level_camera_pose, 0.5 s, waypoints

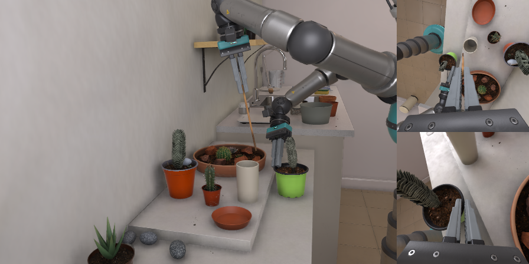R 240 392 1109, -21 72 -66, -67 39 63, 6. L 118 124 979, 20 98 5, -98 20 2, 4. Camera 452, -1 24 97, 100 4 0
R560598527479572434433539563006 L529531495520598505402520502004

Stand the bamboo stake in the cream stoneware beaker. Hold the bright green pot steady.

R560599527480573434433538563005 L521533490522597505402522502004
